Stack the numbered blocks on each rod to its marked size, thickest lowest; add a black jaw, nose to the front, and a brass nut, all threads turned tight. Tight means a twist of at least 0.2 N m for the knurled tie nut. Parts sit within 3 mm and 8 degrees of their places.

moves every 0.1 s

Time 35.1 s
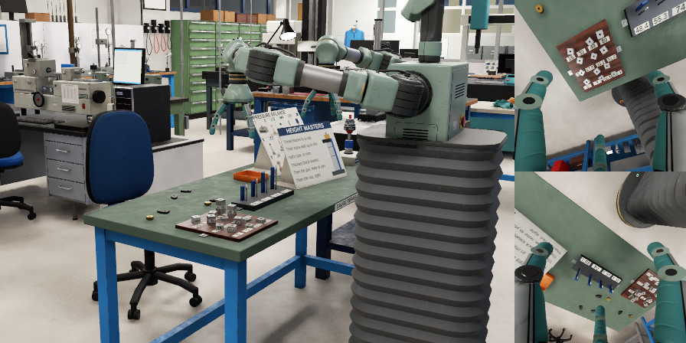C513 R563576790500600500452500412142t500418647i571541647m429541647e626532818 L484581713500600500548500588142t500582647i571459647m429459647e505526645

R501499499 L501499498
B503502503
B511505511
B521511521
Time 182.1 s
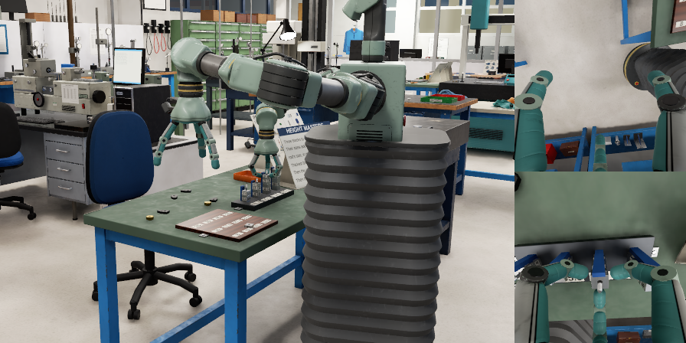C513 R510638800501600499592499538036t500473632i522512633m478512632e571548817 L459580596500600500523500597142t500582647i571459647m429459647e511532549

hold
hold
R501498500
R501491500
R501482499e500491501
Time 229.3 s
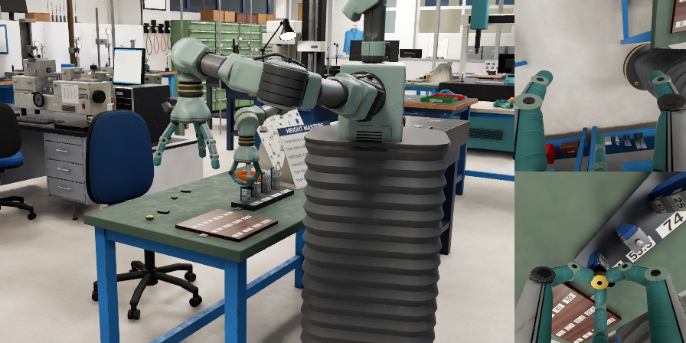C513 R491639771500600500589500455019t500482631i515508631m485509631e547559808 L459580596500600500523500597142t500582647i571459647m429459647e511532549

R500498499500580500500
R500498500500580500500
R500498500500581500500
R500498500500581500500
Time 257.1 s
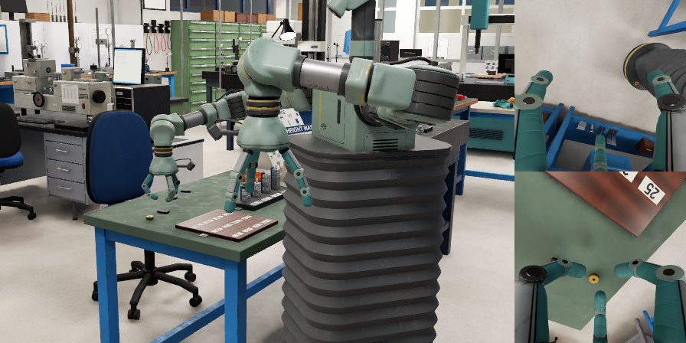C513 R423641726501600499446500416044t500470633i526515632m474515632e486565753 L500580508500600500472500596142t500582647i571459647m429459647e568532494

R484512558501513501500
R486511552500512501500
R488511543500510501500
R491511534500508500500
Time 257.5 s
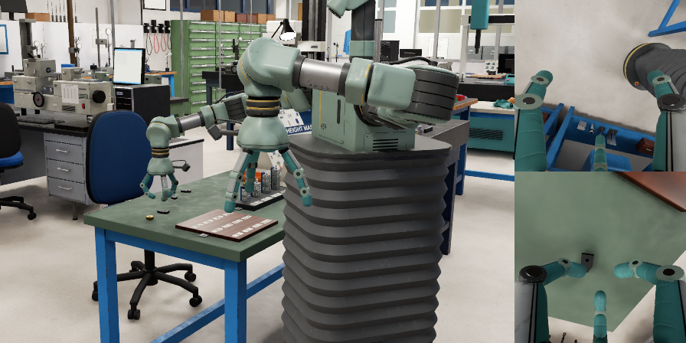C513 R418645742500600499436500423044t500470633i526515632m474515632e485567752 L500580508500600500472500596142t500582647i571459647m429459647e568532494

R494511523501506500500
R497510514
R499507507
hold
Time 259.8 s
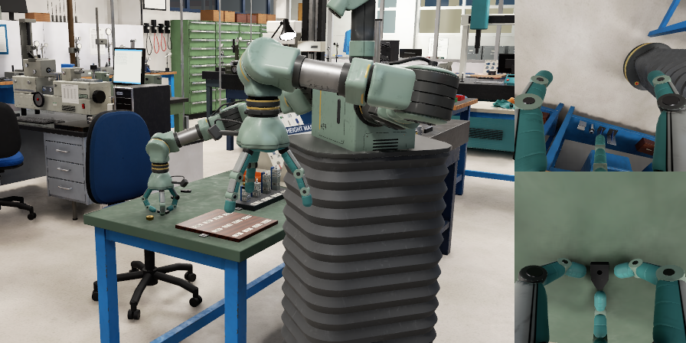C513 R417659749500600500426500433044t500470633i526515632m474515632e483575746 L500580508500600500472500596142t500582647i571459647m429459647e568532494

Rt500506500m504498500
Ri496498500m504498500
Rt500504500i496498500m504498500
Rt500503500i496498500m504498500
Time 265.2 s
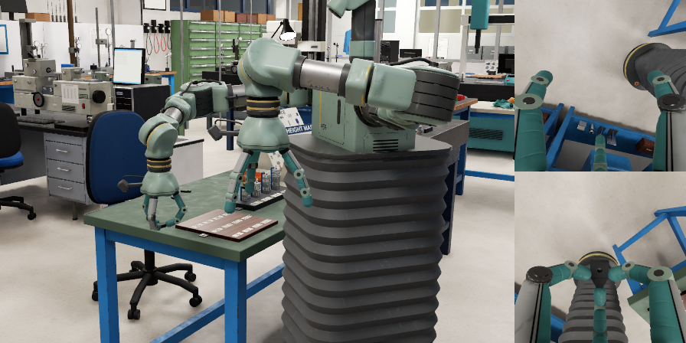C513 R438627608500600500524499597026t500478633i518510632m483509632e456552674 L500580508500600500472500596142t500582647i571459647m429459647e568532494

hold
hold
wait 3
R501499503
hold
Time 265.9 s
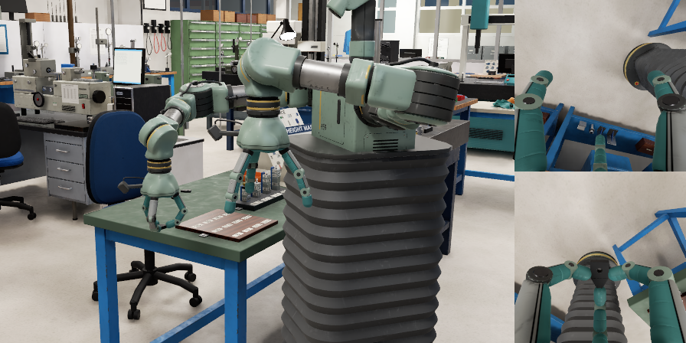C513 R438628608500600500523500597026t500478633i518510632m483509632e456552674 L500580508500600500472500596142t500582647i571459647m429459647e568532494

Rm501499500
hold
hold
B499499498
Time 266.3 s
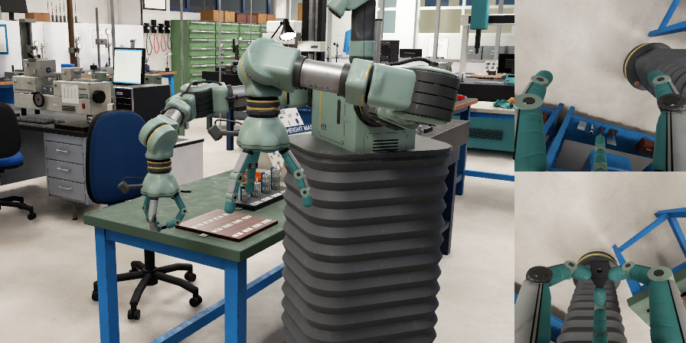C513 R438628608500600500523500597026t500478633i518510632m483509632e456552674 L500580508500600500472500596142t500582647i571459647m429459647e568532494

B498495491
B495489480
B491482469
B488477458
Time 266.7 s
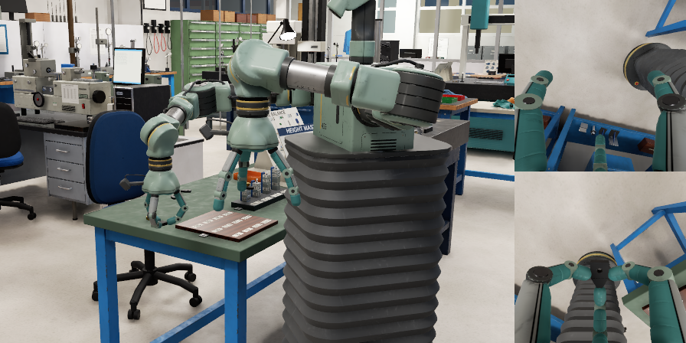C513 R437628616500600501527499596026t500478633i518510632m483509632e459552686 L495581513500600501475499597142t500582647i571459647m429459647e561532499

B486472449
B483467441
B481464435
B479461429
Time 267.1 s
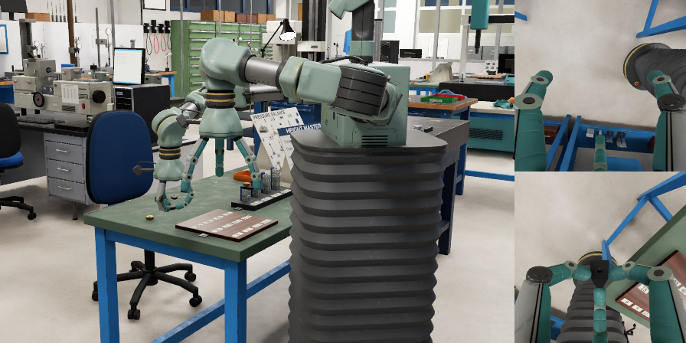C513 R438628653500600500542500591026t500478633i518510632m483509632e472552719 L479580542500600500491500600142t500582647i571459647m429459647e541532518

B477459424
B476457421
B476457419
B476456419
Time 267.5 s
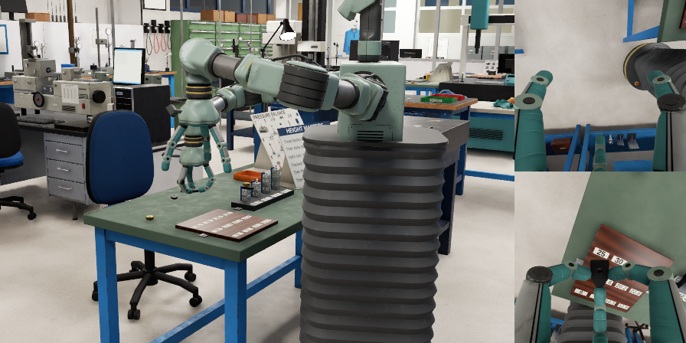C513 R453628708500600500564500577026t500478633i518510632m483509632e499552760 L464580591500600500517500599142t500582647i571459647m429459647e519532548

B476457421
B478459425
B479462429
B481465435
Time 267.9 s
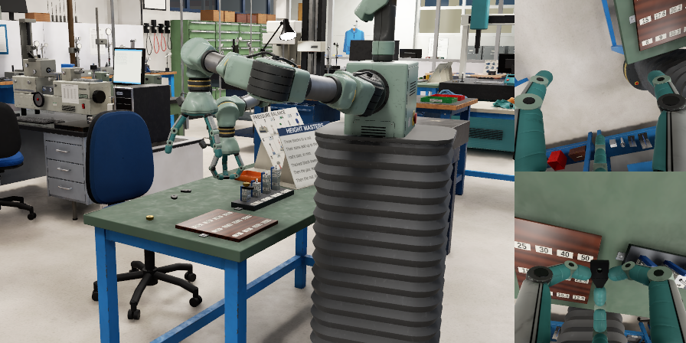C513 R474628748500600500578500563026t500478633i518510632m483509632e533552792 L461580632500600500537500593142t500582647i571459647m429459647e505532582

Rm500498499 B483469442
B486473451
B489478460
B492483470
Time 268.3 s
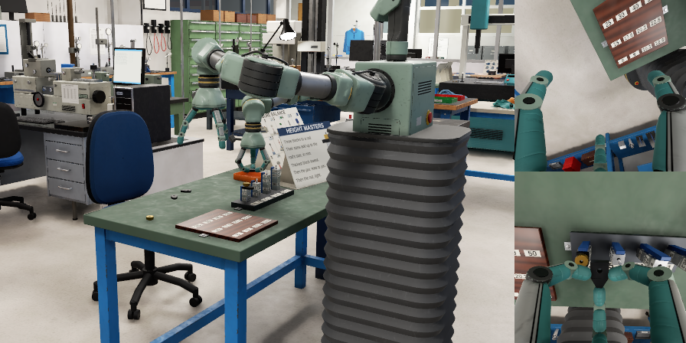C513 R499628779500600500588500548026t500478633i518510632m482509632e560552809 L466580667500600500552500585142t500582647i571459647m429459647e500532606

B495489481
B498495492
hold
hold
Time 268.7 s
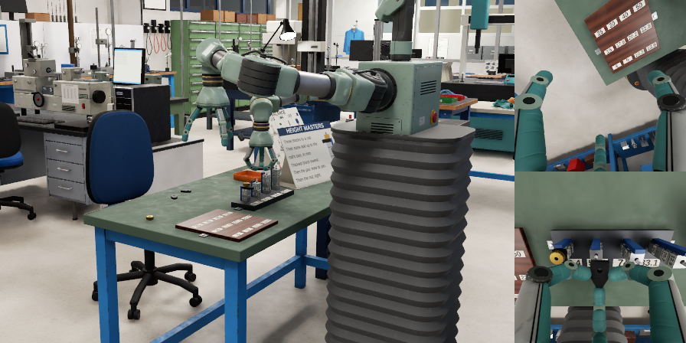C513 R504628785500600500590500545026t500478633i518510632m482508632e566552813 L467580674500600500555500583142t500582647i571459647m429459647e499532612

hold
hold
hold
hold
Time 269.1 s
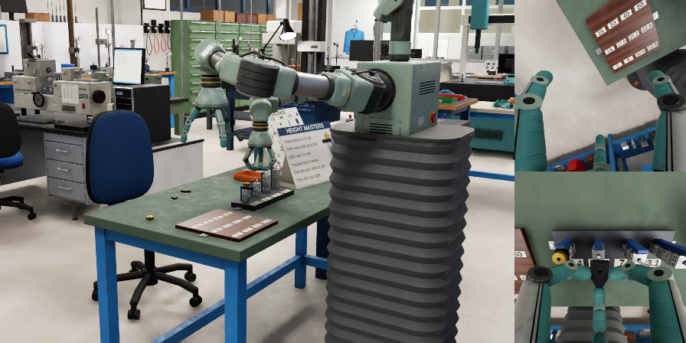C513 R503628784500600500589500545026t500478633i518510632m482508632e566552813 L466580673500600500555500583142t500582647i571459647m429459647e499532611

hold
hold
hold
hold
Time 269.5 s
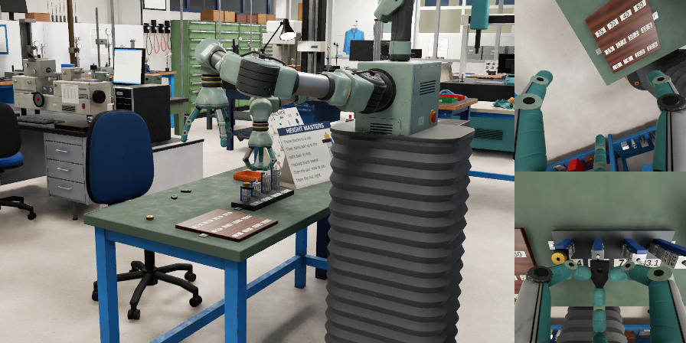C513 R503628785500600500589500545026t500478633i518510632m482508632e566552813 L466580673500600500555500583142t500582647i571459647m429459647e500532611

hold
Ri497495498m502500500
hold
R502496500
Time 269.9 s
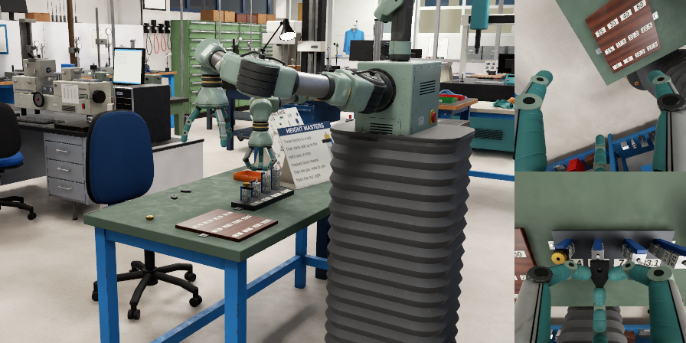C513 R504628785500600500589500545026t500478633i518510632m483509632e566552813 L467580673500600500555500583142t500582647i571459647m429459647e500532611

R502490500
R501486500
R501486499
hold
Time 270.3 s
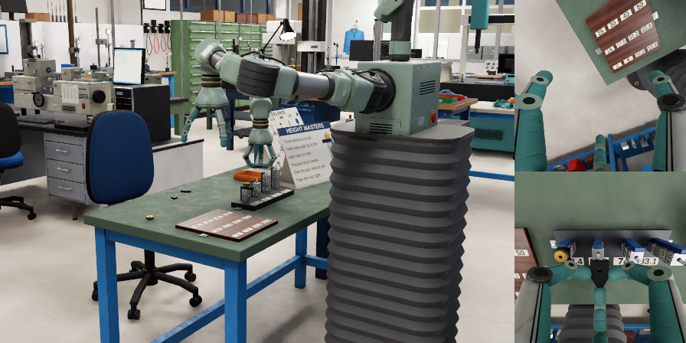C513 R503625784500600500590500545026t500478633i518510633m483509632e566550813 L466580673500600500555500583142t500582647i571459647m429459647e500532611

R502498499
R502505499
R502510499
R502514499
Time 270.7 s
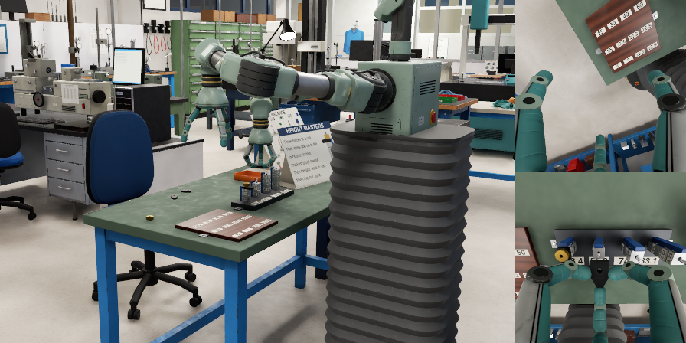C513 R504625784500600500589500545026t500478633i518510633m483509632e566551813 L466580673500600500555500583142t500582647i571459647m429459647e500532611

R502518498500501501500
R502520498
R502519499
R501513500
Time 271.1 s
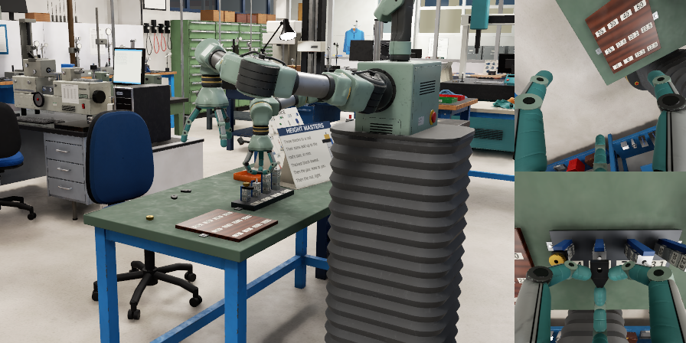C513 R503632783500600500590500544026t500478633i518510633m483509632e566555812 L466580673500600500555500583142t500582647i571459647m429459647e500532611

R502508500
hold
Rm500498499
hold
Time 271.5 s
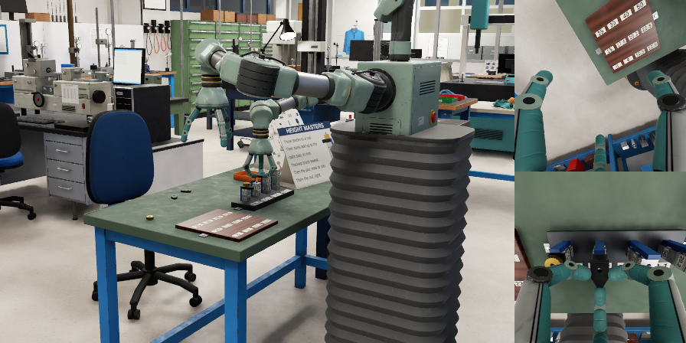C513 R504634783500600500590500544026t500478633i518510633m483509632e566556812 L466580673500600500555500583142t500582647i571459647m429459647e500532611

hold
R502499500501499501500
R502501500501498501500
R502503500502497501500
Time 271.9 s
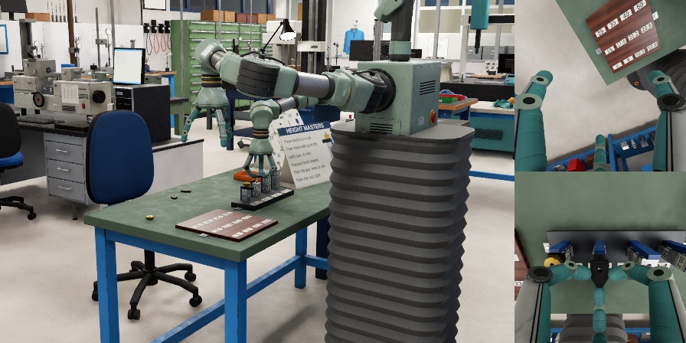C513 R504635783499600501589500545026t500478633i518510633m482508632e566556812 L466580673500600500555500583142t500582647i571459647m429459647e500532611

R502504500
R502505500
R502505500
hold
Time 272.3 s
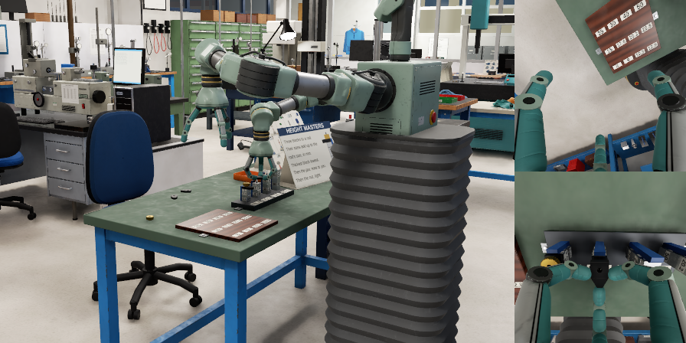C513 R504636783499600502589500546026t500478633i518510633m482508632e566557812 L466580673500600500555500583142t500582647i571459647m429459647e500532611

hold
hold
hold
hold
R501502500i496495497m502500500
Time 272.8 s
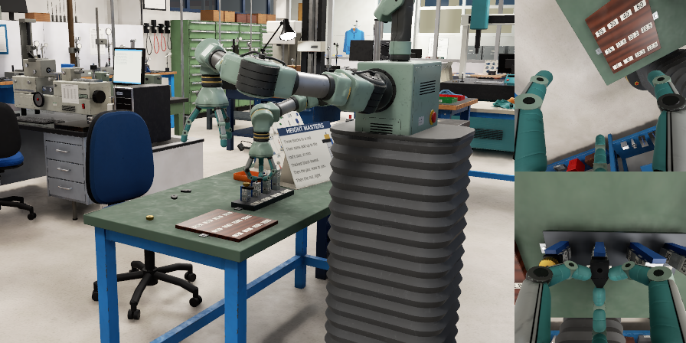C513 R504637783499600502589500546026t500478633i518510633m482508632e566558812 L466580673500600500555500583142t500582647i571459647m429459647e499532611

R501504500
R502507500
R502507500t500503499i497496498
Rt500501499i499499499m500500499
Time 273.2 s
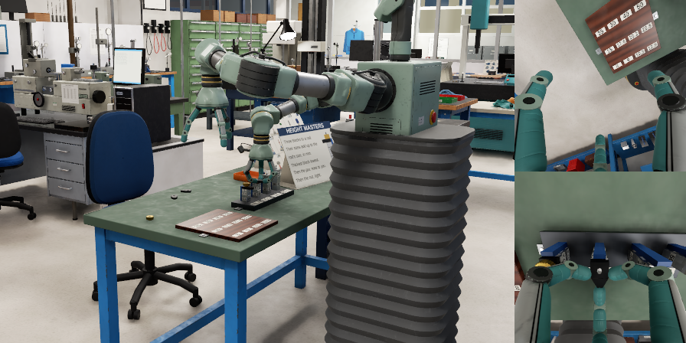C513 R504640783499600502589500546026t500478633i518510633m483509632e566559811 L466580673500600500555500583142t500582647i571459647m429459647e499532611

R501502500t500499500i500501500m499500500
Rt500498500i502501500m498501500
Rt500496500i503502500m497502500
Rt500495500i504502500m496502500
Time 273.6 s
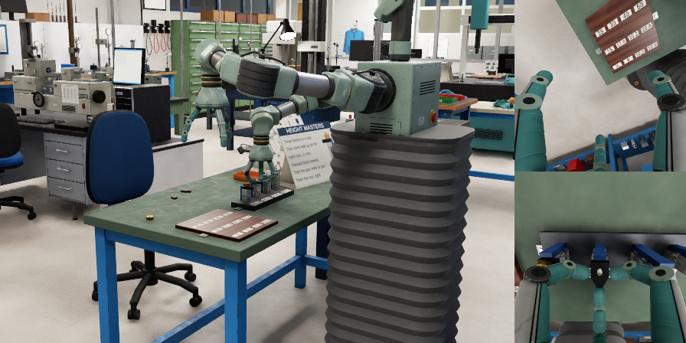C513 R504640783499600502589500546031t500475633i520512633m480510632e566560811 L466580673500600500555500583142t500582647i571459647m429459647e499532611

Rt500494500i506504500m493505500
Rt500496500i505503500
hold
hold
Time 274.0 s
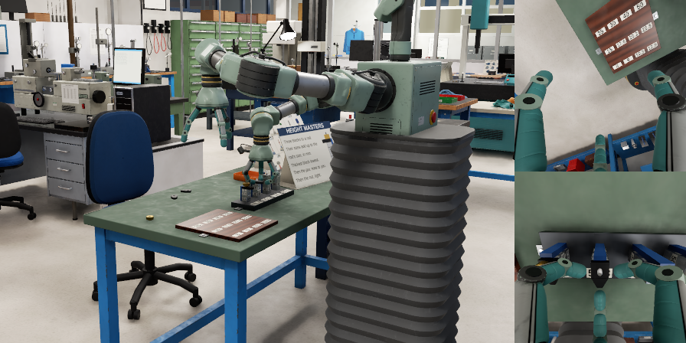C513 R504640783499600502589500546043t500470633i525515633m474514632e566560811 L466580673500600500555500583142t500582647i571459647m429459647e499532611

R502497500t500501500i499500500m501500500
R502490500t500499500i497498498m503499499
R502481501499500500500t500502499i494496497m506497498
R502470501t500501500i500499500m500500501
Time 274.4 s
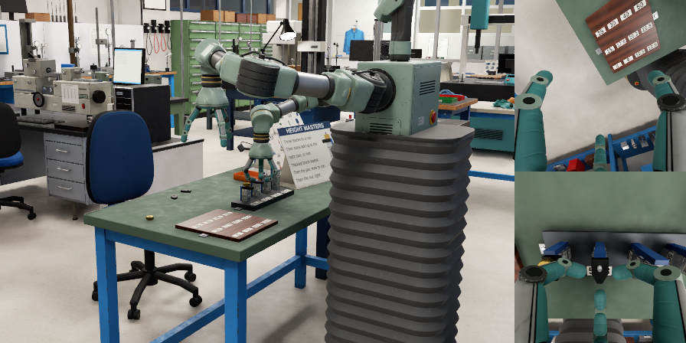C513 R504637783499600501589500546038t500471632i522513631m478513631e566558811 L466580673500600500555500583142t500582647i571459647m429459647e500532611

R503462502499500499500i502501501m499501501
R507461506499499499500
R513464511499498499500
R523475521499496499500
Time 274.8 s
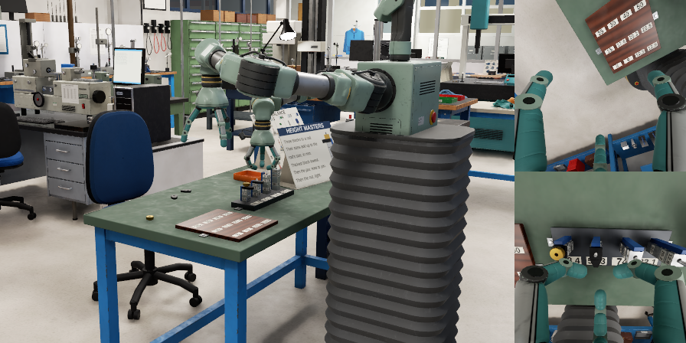C513 R506626785500600500588500548041t500471633i525514632m476514633e568551814 L466580673500600500555500583142t500582647i571459647m429459647e500532611

R533485530499495500500
R542493539500493500500
R549497545500492500500
R552498549500491500500
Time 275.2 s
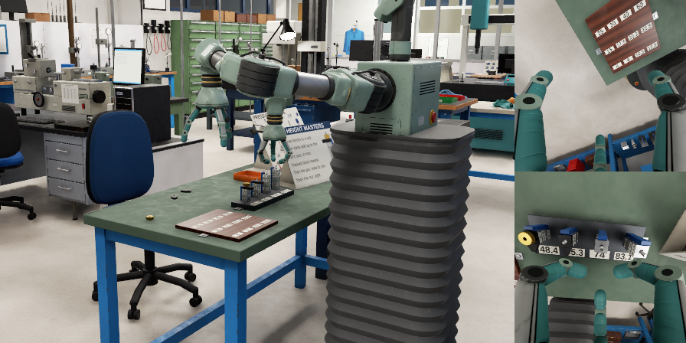C513 R519623798499600500584500554041t500471633i525514632m476514633e579547825 L467580673500600500555500583142t500582647i571459647m429459647e499532611

R553499550500491500500
R554499550500491499500
R554500550500491499500
R554499550500491499500
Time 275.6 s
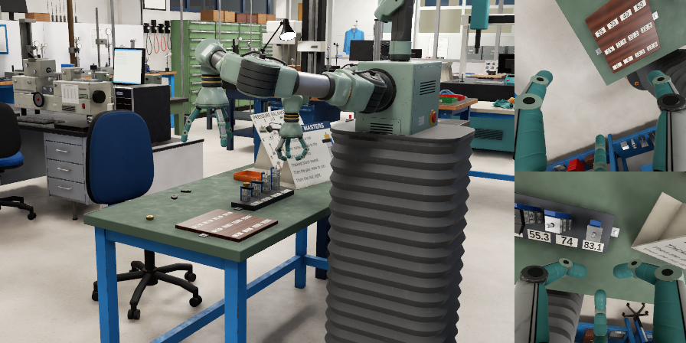C513 R535623814500600500578500562041t500471633i525514632m476514633e597545836 L467580673500600500555500583142t500582647i571459647m429459647e500532611

R554500551500491500500
R555500551500491500500
R554500551500491500500
R554499550500491500500
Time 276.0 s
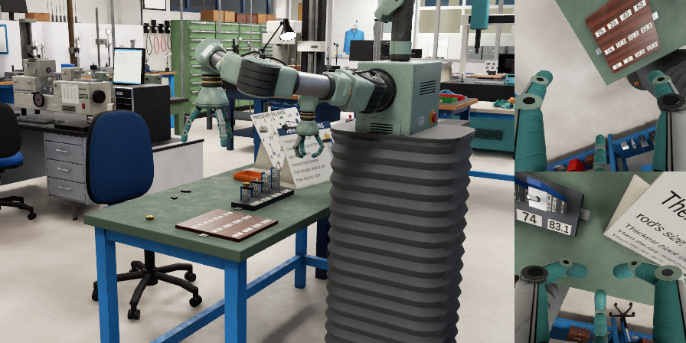C513 R552624830499600500571500570041t500471633i525514632m476514633e617544842 L467580673500600500555500583142t500582647i571459647m429459647e500532611

R554499550500491500500
R554500550500491499500
R554500551500491499500
R554500551500491500500
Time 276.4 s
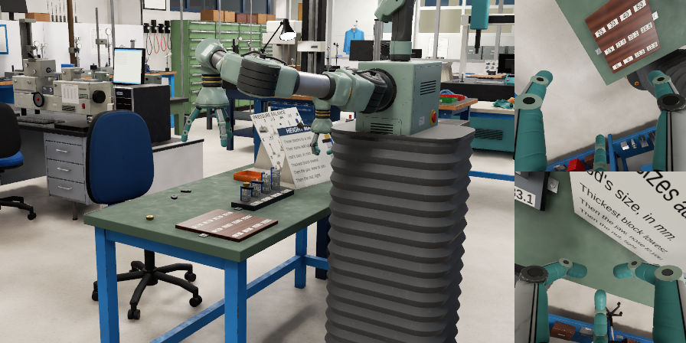C513 R569624846500600500564500577041t500471633i525514632m476514633e635543844 L467580673500600500555500583142t500582647i571459647m429459647e500532611

R554500550500491500500
R554499550500490500500
R554499550500490500500
R554499550500490500500
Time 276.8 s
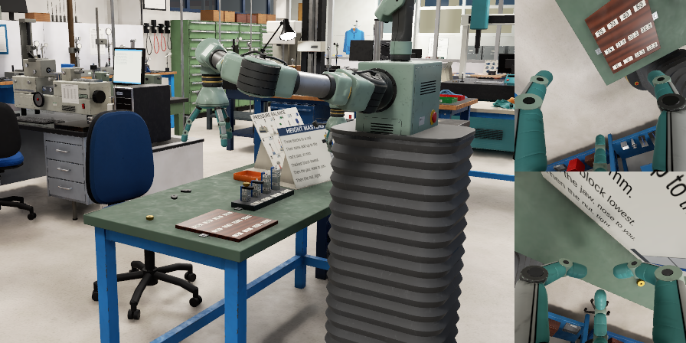C513 R584624861500600500557501582041t500471633i525514632m476514633e649543843 L467580673500600500555500583142t500582647i571459647m429459647e499532611

R553499550500491500500
R553499550501491500500
R553499549501491499500
R551500547501491499500
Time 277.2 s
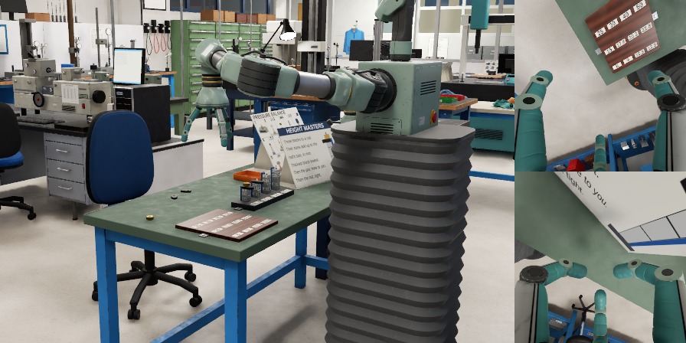C513 R603624879500600500547501588041t500471633i525514632m476514633e658544841 L467580673500600500555500583142t500582647i571459647m429459647e499532611

R548500543500492499500
R541504538500493500500
R534509531501494500500
R524519521501495500500
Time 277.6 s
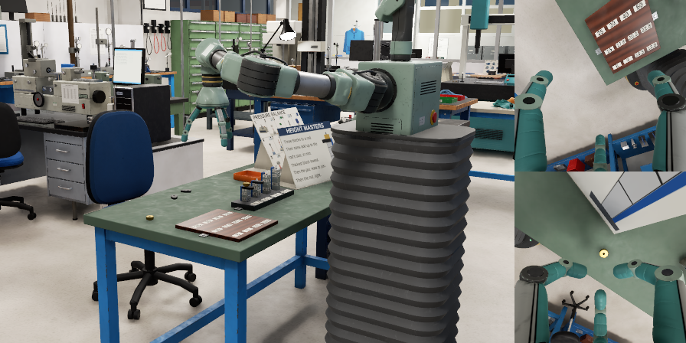C513 R616626891500600499540501592041t500471633i525514632m476514633e660546840 L467580673500600500555500583142t500582647i571459647m429459647e499532611

R515529513
R508537506
R504541502
R502540500
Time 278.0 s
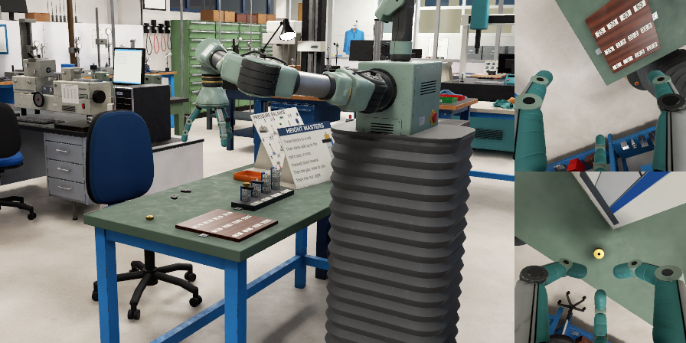C513 R618637894500600499538501592041t500471633i525514632m476514633e657550841 L467580673500600500555500583142t500582647i571459647m429459647e499532611

R501537499
R501530499
R501522499
R500512499
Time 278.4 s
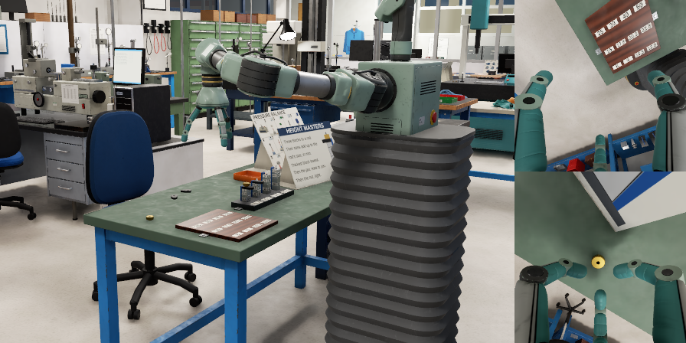C513 R619648894500600500538500592041t500471633i525514632m476514633e653555841 L467580673500600500555500583142t500582647i571459647m429459647e499532611

R500505499
hold
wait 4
R500498498
hold
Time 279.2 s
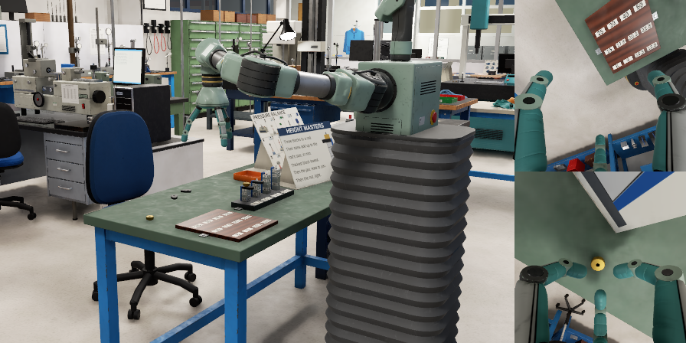C513 R619649894500600500538500592041t500471633i525514632m476514633e652556842 L467580673500600500555500583142t500582647i571459647m429459647e499532611

hold
hold
R498504497e493501501
R496511495e490504501
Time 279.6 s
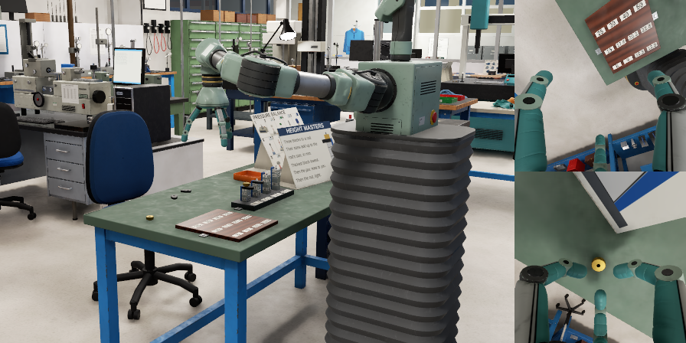C513 R618650893500600500538500592041t500471633i525514632m476514633e652556842 L467580673500600500555500583142t500582647i571459647m429459647e499532611

R496517495
R498520496
R500519498
R500516499
